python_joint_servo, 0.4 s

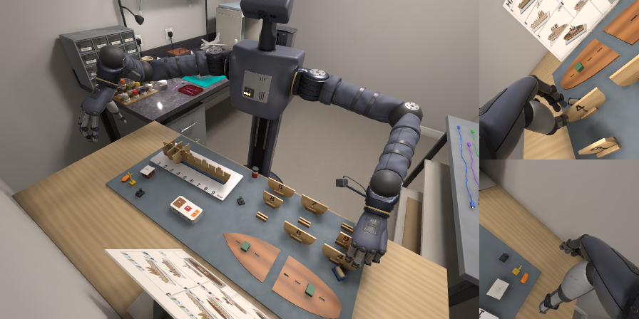R joints 77 51 -52 94 -119 88 -147, 617 -304 234, 0 0 -100, 100 0 0, 96, tips 15 -12 123, 21 106 124, 4 106 125, -13 107 122, -28 104 102. L joints 88 82 -99 92 74 -37 8, 566 520 78, 14 16 -98, -98 13 -12, 11, tips 15 -34 125, 24 -60 125, 7 -59 126, -10 -40 66, -22 -39 60. Torso joints 619. Base. Camera 963 327 671, -67 -30 -67, -45 89 6
right.servo_j([1.348, 0.894, -0.901, 1.639, -2.073, 1.538, -2.568])
right.gripper.move(0.096)
right.move_thumb(0.015, -0.012, 0.123)
right.move_index(0.021, 0.106, 0.124)
right.move_middle(0.004, 0.106, 0.125)
right.move_ring(-0.013, 0.107, 0.122)
right.move_little(-0.028, 0.104, 0.102)
left.servo_j([1.542, 1.436, -1.723, 1.603, 1.286, -0.638, 0.140])
left.gripper.move(0.011)
left.move_thumb(0.015, -0.034, 0.125)
left.move_index(0.024, -0.060, 0.125)
left.move_middle(0.007, -0.059, 0.126)
left.move_ring(-0.010, -0.040, 0.066)
left.move_little(-0.022, -0.039, 0.060)
torso.move(0.619)
base.move(0.000, 0.000, 0.000)

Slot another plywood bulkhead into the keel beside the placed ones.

left.servo_j([1.512, 1.425, -1.734, 1.590, 1.274, -0.601, 0.146])
left.gripper.move(0.013)
left.move_thumb(0.015, -0.032, 0.125)
left.move_index(0.024, -0.061, 0.125)
left.move_middle(0.007, -0.061, 0.126)
left.move_ring(-0.010, -0.041, 0.066)
left.move_little(-0.021, -0.039, 0.060)
